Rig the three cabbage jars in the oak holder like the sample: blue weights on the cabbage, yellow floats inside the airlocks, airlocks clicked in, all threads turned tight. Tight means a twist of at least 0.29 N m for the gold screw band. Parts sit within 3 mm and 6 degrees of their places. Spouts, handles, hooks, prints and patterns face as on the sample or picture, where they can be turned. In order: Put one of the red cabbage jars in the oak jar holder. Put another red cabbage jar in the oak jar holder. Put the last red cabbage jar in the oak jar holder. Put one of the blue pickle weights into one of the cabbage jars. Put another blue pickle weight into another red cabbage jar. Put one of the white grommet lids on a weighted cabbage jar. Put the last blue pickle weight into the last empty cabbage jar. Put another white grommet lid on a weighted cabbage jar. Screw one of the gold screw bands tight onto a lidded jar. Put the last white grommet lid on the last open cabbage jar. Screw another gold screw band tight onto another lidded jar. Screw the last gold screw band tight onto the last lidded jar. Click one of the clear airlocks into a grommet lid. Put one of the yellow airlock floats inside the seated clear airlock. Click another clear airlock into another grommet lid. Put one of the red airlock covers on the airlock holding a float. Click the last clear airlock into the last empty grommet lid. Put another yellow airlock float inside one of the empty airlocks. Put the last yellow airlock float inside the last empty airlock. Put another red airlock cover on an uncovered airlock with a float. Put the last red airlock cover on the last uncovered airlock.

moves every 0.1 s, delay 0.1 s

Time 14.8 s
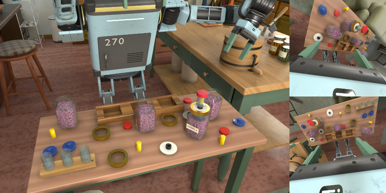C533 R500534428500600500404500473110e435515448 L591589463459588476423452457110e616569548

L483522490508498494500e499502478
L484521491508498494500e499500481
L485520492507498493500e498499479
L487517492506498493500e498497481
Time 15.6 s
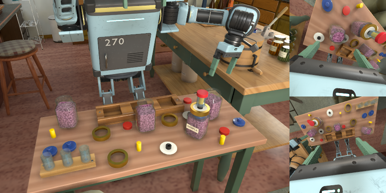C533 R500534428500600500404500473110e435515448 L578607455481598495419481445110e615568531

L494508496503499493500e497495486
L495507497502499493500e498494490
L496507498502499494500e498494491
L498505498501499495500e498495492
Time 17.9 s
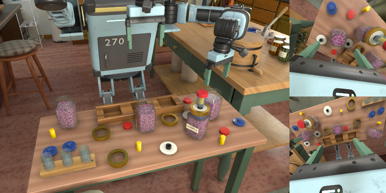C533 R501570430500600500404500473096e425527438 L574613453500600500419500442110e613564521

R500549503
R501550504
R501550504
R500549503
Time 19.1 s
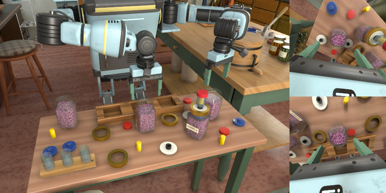C533 R501619433500600500404500473096e425552430 L574613453500600500419500442110e613564521

R500506498
R499514497500501500500
R499524497
R499532498e504514499
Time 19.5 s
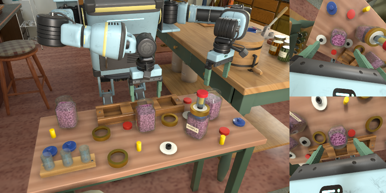C533 R501621432500600500404500473096e425554430 L574613453500600500419500442110e613564521

R500537499
R500537500
R500528500
R500518500
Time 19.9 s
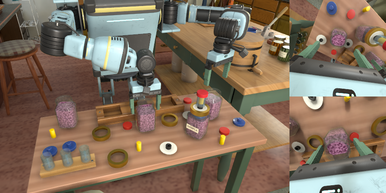C533 R501637431500600500404500473096e427562430 L574613453500600500419500442110e613564521

R500508500
R500502500
hold
R500500500500500500467
hold
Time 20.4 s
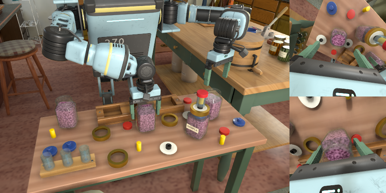C533 R501642431500600500404500473096e427565430 L574613453500600500419500442110e613564521

hold
hold
hold
hold
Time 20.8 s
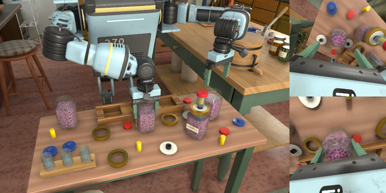C533 R501642431500600500404500473076e427565430 L574613453500600500419500442110e613564521

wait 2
R500493500
R500485500
R501472500
R500463502
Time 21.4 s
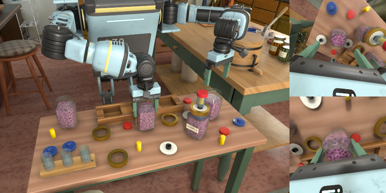C533 R501638431500600500404500473076e427563430 L574613453500600500419500442110e613564521

R498468510
R496480520
R494490532e499488501
R492495541
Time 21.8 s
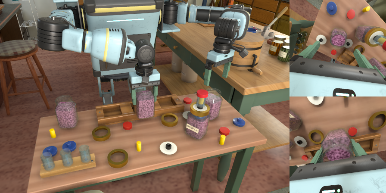C533 R500628437500600500404500473076e425556430 L574613453500600500419500442110e613564521

R491499545
R491501542
R494501531
R496500519500499500500
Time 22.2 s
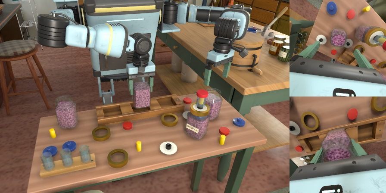C533 R496628454500600500404500473076e426554430 L574613453500600500419500442110e613564521

R498499509
hold
hold
R500504499501500500500 L500506500501500500486
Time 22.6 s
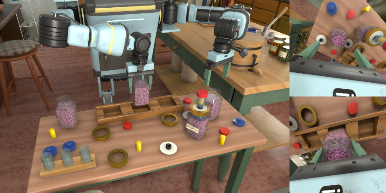C533 R495628459500600499404500473076e427554430 L574613453500600500419500442110e613564521

R499509498501501500500 L500513499
R499510497 L499522498500499499500
R499509498 L499529498500498499500e499507497
R500512500 L499533499e499509498
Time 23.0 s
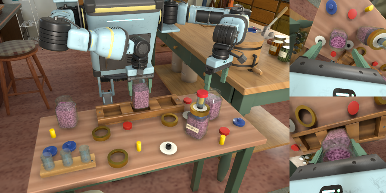C533 R495632458500600500404500473076e426556430 L574620453501600501419501441096e612566520

R500515500 L500535500e499511499
R500515501 L500537501
R500512501 L501536500
R500505501 L500527500
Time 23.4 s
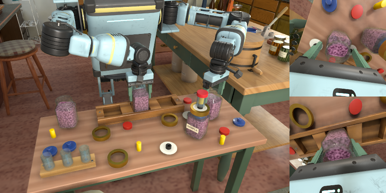C533 R495639458500600500404500473076e427561430 L574636452501600501420501440096e612571519

L500517501
L500507501
L500502500
hold
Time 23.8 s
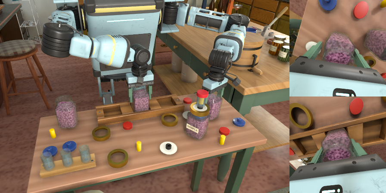C533 R495640458500600500404500473076e428561430 L574643453500600501420501440096e611574519

L500500500500500500467
hold
hold
hold
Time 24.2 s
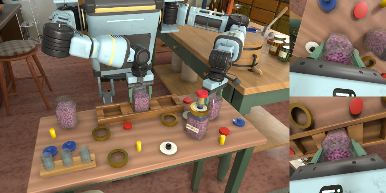C533 R495640458500600500404500473076e427561430 L574643452500600501420501440076e611574519

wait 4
R499501500500500500518
hold
hold
hold
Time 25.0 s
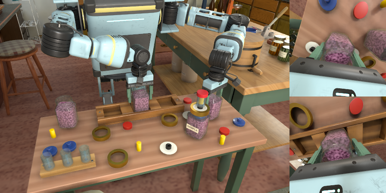C533 R495641458500600500404500473094e427562430 L574643452500600501420501440076e611574519

R500495500 L500497500
R500486500e499488500 L499492500499500500500
R500472500 L499484500
R500457501 L499476500499501501500
